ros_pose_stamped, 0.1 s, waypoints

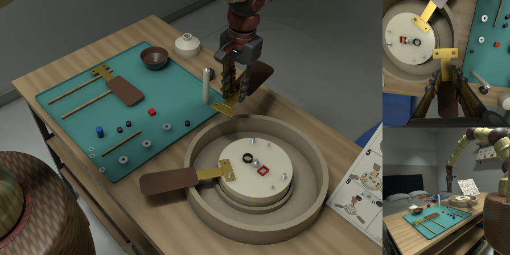R 678 -13 176, 0 1 -100, -27 96 1, 27. Base. Camera 135 -542 868, 40 54 -74, 79 -61 -1
pose: {position: {x: 0.6782, y: -0.0128, z: 0.1764}, orientation: {x: 0.137, y: -0.991, z: -0.004, w: 0.001}}
gripper: {position: 0.0273}
base: {forward: 0.0000, left: 0.0000, turn_left: 0.000}

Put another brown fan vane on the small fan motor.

pose: {position: {x: 0.7087, y: -0.0658, z: 0.1665}, orientation: {x: 0.240, y: -0.971, z: 0.002, w: 0.000}}
gripper: {position: 0.0014}
base: {forward: 0.0002, left: 0.0003, turn_left: 0.000}
